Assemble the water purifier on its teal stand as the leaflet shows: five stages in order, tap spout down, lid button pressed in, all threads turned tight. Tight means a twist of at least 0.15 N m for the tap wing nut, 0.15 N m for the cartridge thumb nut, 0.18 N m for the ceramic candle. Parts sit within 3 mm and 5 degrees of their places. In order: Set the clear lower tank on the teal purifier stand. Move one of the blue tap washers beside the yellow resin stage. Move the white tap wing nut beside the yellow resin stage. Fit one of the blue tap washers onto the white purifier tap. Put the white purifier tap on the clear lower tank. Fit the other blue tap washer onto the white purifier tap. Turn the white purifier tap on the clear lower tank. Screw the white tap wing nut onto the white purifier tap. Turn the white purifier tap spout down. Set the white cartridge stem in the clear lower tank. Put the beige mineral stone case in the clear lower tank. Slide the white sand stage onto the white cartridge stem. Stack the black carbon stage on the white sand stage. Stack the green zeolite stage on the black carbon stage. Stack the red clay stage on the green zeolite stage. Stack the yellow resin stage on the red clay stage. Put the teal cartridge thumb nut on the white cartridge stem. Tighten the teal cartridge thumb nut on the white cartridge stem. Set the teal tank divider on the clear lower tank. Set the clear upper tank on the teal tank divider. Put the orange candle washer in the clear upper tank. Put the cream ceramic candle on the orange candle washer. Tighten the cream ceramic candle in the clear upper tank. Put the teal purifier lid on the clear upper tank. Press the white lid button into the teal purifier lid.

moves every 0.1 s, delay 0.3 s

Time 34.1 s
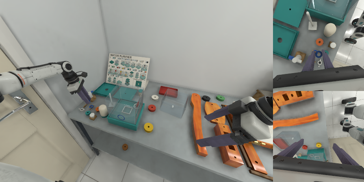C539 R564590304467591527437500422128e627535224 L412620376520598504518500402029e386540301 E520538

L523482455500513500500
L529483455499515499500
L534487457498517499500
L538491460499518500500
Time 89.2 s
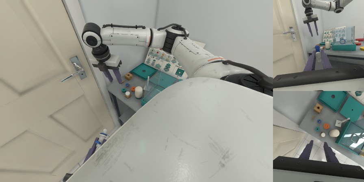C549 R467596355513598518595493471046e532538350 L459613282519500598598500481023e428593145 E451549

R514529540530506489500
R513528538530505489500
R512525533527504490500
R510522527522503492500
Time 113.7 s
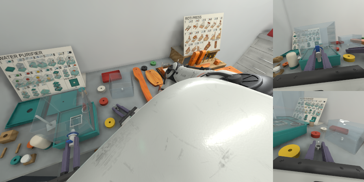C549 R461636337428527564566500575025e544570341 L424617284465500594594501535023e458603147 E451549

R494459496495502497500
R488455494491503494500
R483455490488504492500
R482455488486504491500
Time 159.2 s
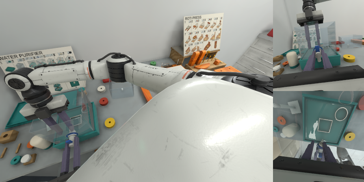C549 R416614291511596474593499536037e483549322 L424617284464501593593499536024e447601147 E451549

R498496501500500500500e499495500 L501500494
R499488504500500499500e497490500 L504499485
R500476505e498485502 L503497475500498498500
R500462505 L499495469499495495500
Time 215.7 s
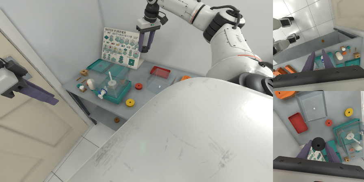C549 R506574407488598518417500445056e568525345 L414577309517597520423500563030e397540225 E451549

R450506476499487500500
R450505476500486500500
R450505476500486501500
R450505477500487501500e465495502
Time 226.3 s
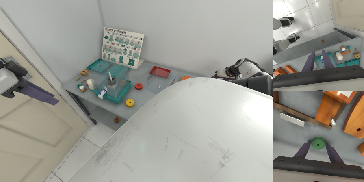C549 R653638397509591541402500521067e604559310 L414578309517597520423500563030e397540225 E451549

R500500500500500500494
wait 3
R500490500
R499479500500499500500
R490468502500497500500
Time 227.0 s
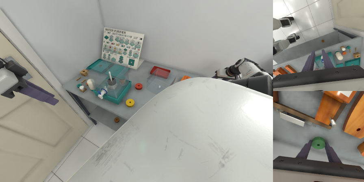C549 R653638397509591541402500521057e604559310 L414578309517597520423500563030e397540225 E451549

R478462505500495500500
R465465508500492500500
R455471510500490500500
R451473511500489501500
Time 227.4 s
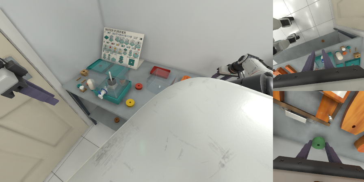C549 R651629397508591542402500519057e607556306 L414578309517597520423500563030e397540225 E451549

R450473511500488501500
R450473511500488501500
R450474511500489501500
R450474511500489501500
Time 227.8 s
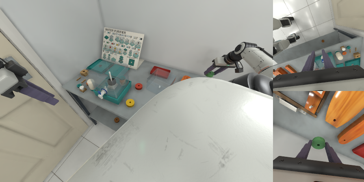C549 R633615401503591542400501506057e611552300 L414578309517597520423500563030e397540225 E451549

R451473511500489500500e496495512
R451473511500488500500e494496516
R451473511500488501500
R451473511500489501500
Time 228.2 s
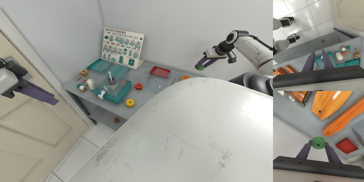C549 R611604406495591542401500488057e611548302 L414578309517597520423500563030e397540225 E451549

R451473510500489500500
R451473510500489500500
R451475509500489500500
R449477507500488500500
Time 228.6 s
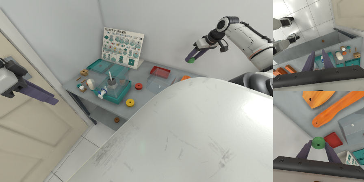C549 R590592410488591541404500471057e608545310 L414577309517597520423500563030e397540225 E451549

R448478504500488500500
R446481501500488501500
R446485497500488501500
R445489494500488501500
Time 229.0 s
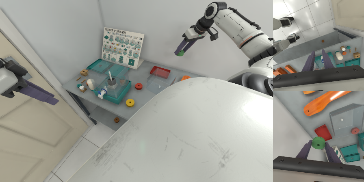C549 R571582414482591538409500457057e602540320 L414577309517597520423500563030e397540225 E451549

R445493490500487500500
R445497487500487500500
R445499484500488501500
R446502482500488501500
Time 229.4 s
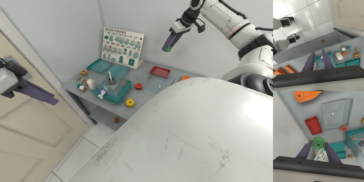C549 R547574413475591534419500442057e596535328 L414577309517597520423500563030e397540225 E451549

R447504481500488500500
R447504480500489500500
R447504480500489501500
R447504480500488501500e478491513
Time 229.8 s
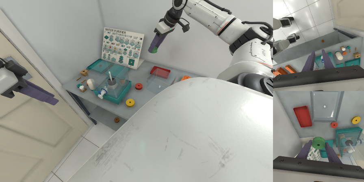C549 R523573407469591529431500427057e590533333 L414577309517597520423500563030e397540225 E451549

R448504480500488500500e475490514
R448504480500489500500e473490514
R448505480500489501500e470492514
R447504480500488501500e468492513
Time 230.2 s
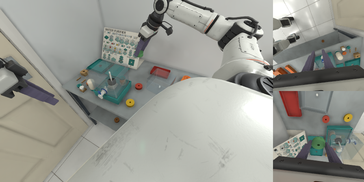C549 R497576397464591523447500415057e581530339 L414578309517597520423500563030e397540225 E451549

R448504480500488500500
R447504479500488500500
R449505480500489501500
R454504483500490501500
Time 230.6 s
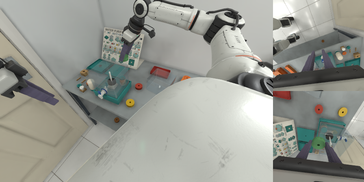C549 R473578388461591516463500407057e567526346 L414577309517597520423500563030e397540225 E451549

R463502486500492501500e471495503
R479501491501495501500e484495501
R493499497e496498500
Re500500500
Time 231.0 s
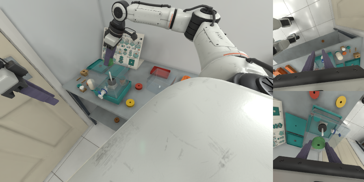C549 R452580380459591509479500402057e550524350 L414578309517597520423500563030e397540225 E451549

hold
R501501500
R506505499
R512510498499500499500
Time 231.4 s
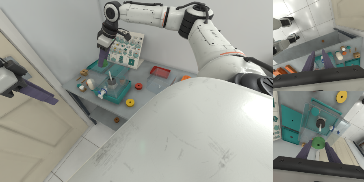C549 R446580377458590508483501401057e546523350 L414577309517597520423500563030e397540226 E451549

R517517498
R517522497
R511522498
R503519499
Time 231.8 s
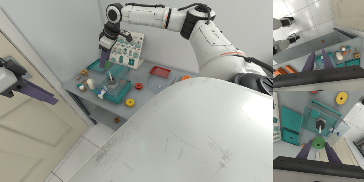C549 R448581377458590508483500401057e548523350 L414577309517597520423500563030e397540226 E451549

R500514500
R500509500
hold
hold
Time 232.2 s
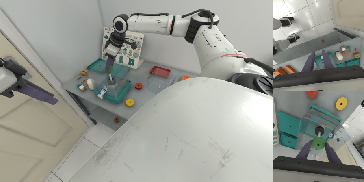C549 R453591376458591507483500401057e553527350 L414577309517597520423500563030e397540225 E451549

hold
R500508500
R500517500
R500522500
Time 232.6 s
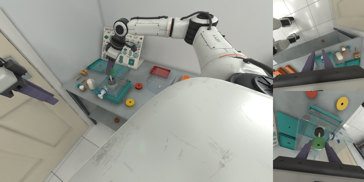C549 R453593376459591507483500401057e553528350 L414577309517597520423500563030e397540225 E451549

R501523500
R500523501
R500522500e496505501
R500518500e498502500
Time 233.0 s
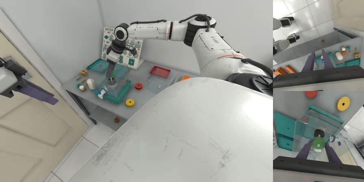C549 R453599376459591507483500401057e553530350 L414577309517597520423500563030e397540226 E451549

R500513500
R500507500
R500502500
hold
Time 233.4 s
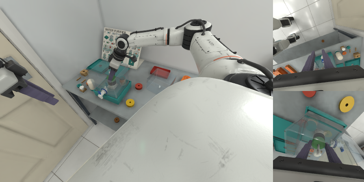C549 R453609376459591507483500401057e551533350 L414577309517597520423500563030e397540225 E451549

hold
R500500500500500500511
hold
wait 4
R500493500
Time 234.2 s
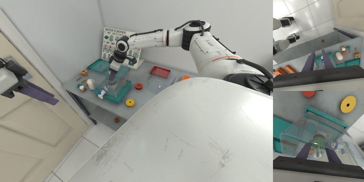C549 R453611376459591507483500401057e551533350 L414577309517597520423500563030e397540225 E451549

R500481500
R500467500499501500500
R500455500
R500448501
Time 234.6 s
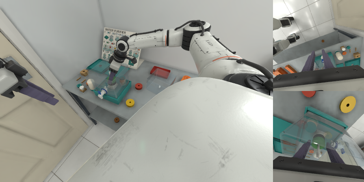C549 R453610376459591507483500401068e551533350 L414577309517597520423500563030e397540225 E451549

R500446500e498481499
R510455502499503498500
R526470505499508496500
R541484508498513495500
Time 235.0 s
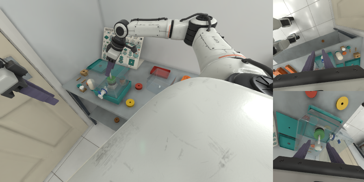C549 R453592377458591507482499402068e553528350 L414577309517597520423500563030e397540225 E451549

R551494510497517494500
R555502511496518493500
R555506511496518493500
R552515509497518493503
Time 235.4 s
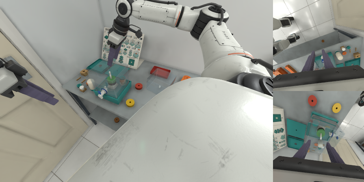C549 R464577379464593510471499404068e559523348 L414577309517596520423500563030e397540225 E451549

R546526508497516493500
R536538506497512494505
R523548505498507497500
R514553503500504498507e506506496
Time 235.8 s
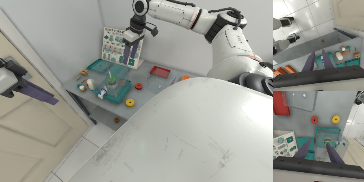C549 R484578383474596513449498414068e571526344 L414577309517596520423500563030e397540225 E451549

R508553501500503499500
R506552501500502499500
R506552501
R504543501500501500500
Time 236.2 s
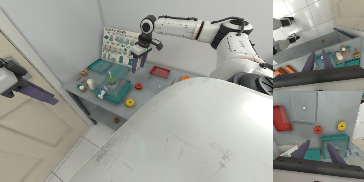C549 R499600385483598513435499424075e577530342 L414577309517597520423500563030e397540225 E451549

R502531500
R501518500500501500503
R500507500
hold
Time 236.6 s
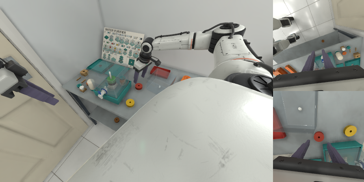C549 R501621386485598513433499425075e575534343 L414577309517597520423500563030e397540225 E451549

hold
R500500500
hold
hold
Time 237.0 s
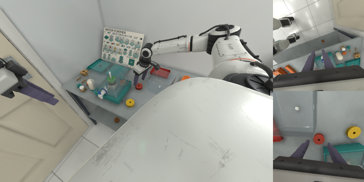C549 R501626386485598513433499426078e574534343 L414577309517597520423500563030e397540225 E451549

R500506500501499500500
R500513500
R500521499
R500524499
R500520500
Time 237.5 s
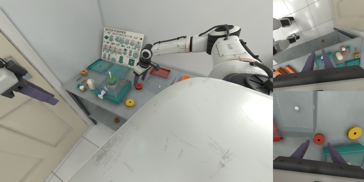C549 R501627386485598514433500426078e574535343 L414577309517597520423500563030e397540225 E451549

R500514500
R500507500
hold
hold
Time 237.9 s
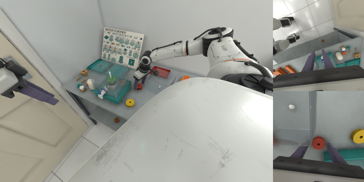C549 R501637386485598514433500425078e571537344 L414577309517597520423500563030e397540225 E451549

R500500500500500500494
hold
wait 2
R500500500500500500494
hold
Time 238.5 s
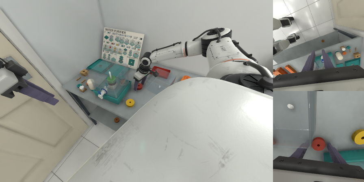C549 R501638386485598514433500425078e570537345 L414577309517597520423500563030e397540225 E451549

R500500500500500500494
hold
R500500500500500500494
hold
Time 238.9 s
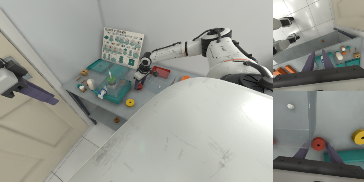C549 R501638386485598514433500425061e570537345 L414577309517597520423500563030e397540225 E451549

R500500500500500500494
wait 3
R500490500
R500478500
R499464500e511490496
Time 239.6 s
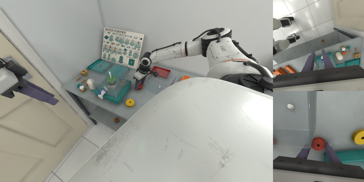C549 R501638386485598514433500425056e570537345 L414577309517597520423500563030e397540225 E451549

R498455499e511490496
R497449499500499500500e510491494
R496447500e507492495
R495446500e503491498
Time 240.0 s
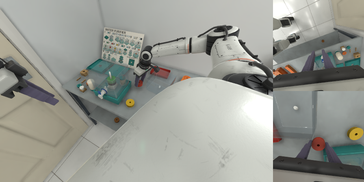C549 R501627386484598514433500425056e573535343 L414578309517597520423500563030e397540225 E451549

R495446499e499491500
R494446499
R493447500
R488448500
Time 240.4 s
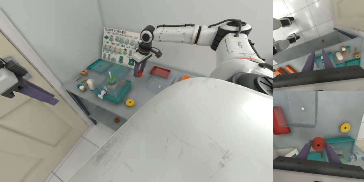C549 R499603385484598514434500425056e577531342 L414577309517597520423500563030e397540225 E451549

R480451498
R469460497
R458470496500499500500e463478510
R451482496
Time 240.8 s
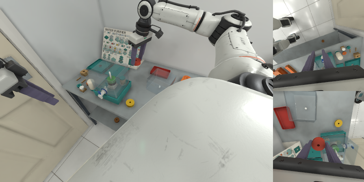C549 R496582385484598514434500425056e574527343 L414577309517597520423500563030e397540225 E451549

R447491496
R446500495500499501500
R447505495501498501500
R453516496
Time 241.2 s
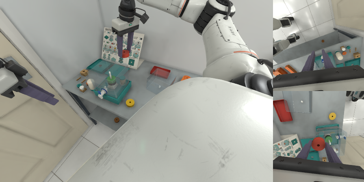C549 R476568383485598513435500424056e558518347 L414577309517597520423500563030e397540225 E451549

R460525497
R473527499
R485522500
R495512500500499501500
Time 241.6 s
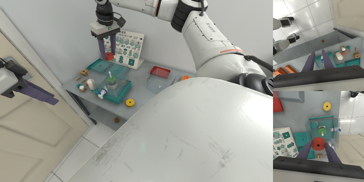C549 R454573381485598513436500423056e538516349 L414577309517597520423500563030e397540226 E451549

R499504499
R500500500500500500500
hold
R501501499
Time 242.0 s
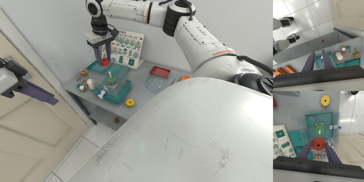C549 R448580381484598513437500423056e531520349 L414577309517597520423500563030e397540225 E451549

R505505496e508497500
R510511493e513499501
R512517490e516505502
R513523490499500499500
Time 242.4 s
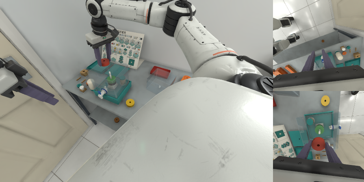C549 R448581380484598514436500423056e531520349 L414577309517597520423500563030e397540225 E451549

R508523494
R502520498
R500519500
R500519500
